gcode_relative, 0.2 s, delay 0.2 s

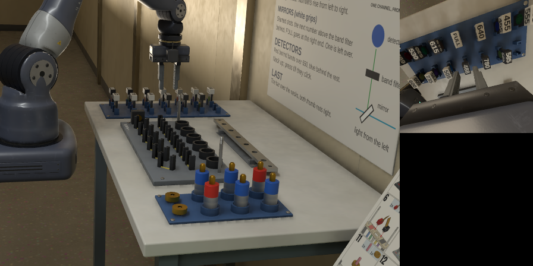R 468 251 91, 1 -1 -100, 100 0 1, 32. Base. Camera 37 -1519 505, 28 91 -29, 96 -27 6

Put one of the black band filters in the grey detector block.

G91 G1 X0.2 Y0.8 Z-8.1 A0.3 B-0.1 C0.0 S31.4
